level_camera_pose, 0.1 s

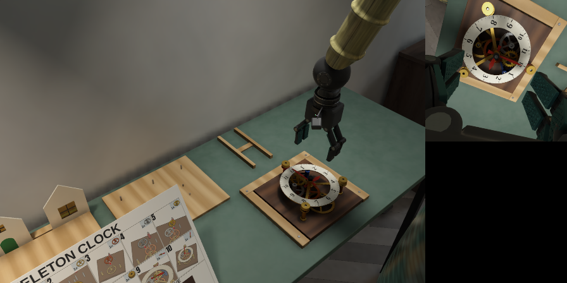R 271 701 812, 0 100 0, -71 0 71, 91. Base. Camera 918, -2 64 77, 100 3 0
R568675453500600500429500571091 B500500500

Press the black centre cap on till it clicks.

done
